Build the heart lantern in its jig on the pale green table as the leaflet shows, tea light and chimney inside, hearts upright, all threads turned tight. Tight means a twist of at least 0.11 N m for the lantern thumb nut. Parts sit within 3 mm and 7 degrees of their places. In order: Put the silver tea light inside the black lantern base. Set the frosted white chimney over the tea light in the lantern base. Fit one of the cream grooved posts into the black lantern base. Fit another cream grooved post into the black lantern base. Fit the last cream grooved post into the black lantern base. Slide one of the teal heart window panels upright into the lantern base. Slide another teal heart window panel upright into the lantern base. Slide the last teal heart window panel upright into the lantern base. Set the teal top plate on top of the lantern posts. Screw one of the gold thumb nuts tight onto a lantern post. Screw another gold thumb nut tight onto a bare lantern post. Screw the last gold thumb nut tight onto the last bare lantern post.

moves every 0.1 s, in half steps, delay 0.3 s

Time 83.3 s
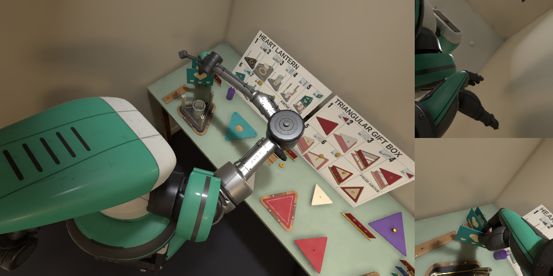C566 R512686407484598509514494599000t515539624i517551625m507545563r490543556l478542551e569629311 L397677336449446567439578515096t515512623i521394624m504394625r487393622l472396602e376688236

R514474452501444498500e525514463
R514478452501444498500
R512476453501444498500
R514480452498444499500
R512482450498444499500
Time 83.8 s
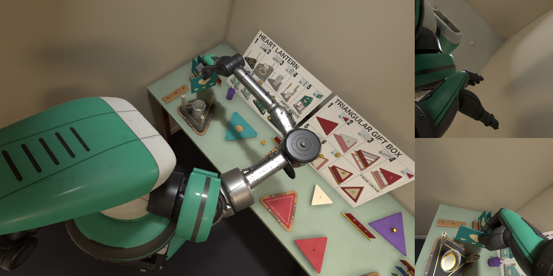C566 R515679394485599502466493594000t515539624i517551625m507545563r490543556l478542551e577632299 L397678336449447567439578515096t515512623i521394624m504394625r487393622l472396602e377688236

R512484450501446498500
R512488453501446498500
R513496456500450500500e503506497
R508514471498466499500
R504528485498484499500
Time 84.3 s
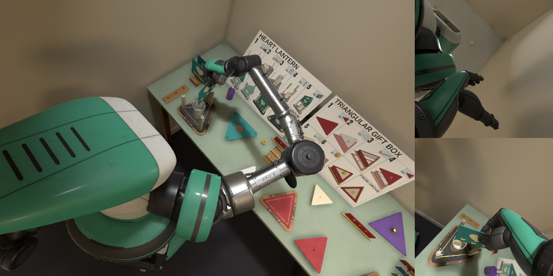C566 R519673381487599497426493567000t515539624i517551625m507545563r490543556l478542551e581637294 L397677336449447567439578515096t515512623i521394624m504394625r487393622l472396602e377688236

R499524494497494500500
hold
hold
R500502500
R500506500498500499500
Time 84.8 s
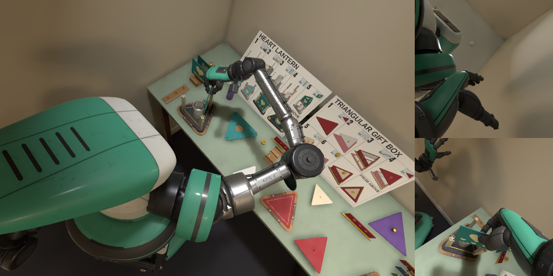C566 R520676375490599495411493546000t515539624i517551625m507545563r490543556l478542551e582639293 L397677336449447567439578515096t515512623i521394624m504394625r487393622l472396602e377688236

R500510500
R499510502
R500510500
R500510500
R500510497
